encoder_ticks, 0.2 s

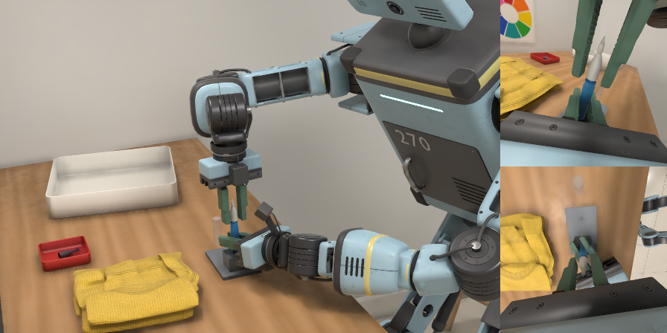R joints 115 29 -79 96 -95 99 163, 529 -120 118, 0 0 -100, -99 11 0, 24. L joints 85 18 -78 86 127 -15 107, 532 -139 61, 19 -97 -13, -98 -19 0, 14. Torso joints 356. Base. Camera 1291 1120 739, -51 -79 -34, -82 56 -6
3352,2373,1154,3135,972,3174,3897,24,3010,2258,1162,3027,3498,1881,3270,14,356,0,0,2048

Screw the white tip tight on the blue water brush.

3355,2374,1151,3135,975,3171,3613,24,3009,2258,1163,3027,3498,1881,3270,0,356,0,0,2048
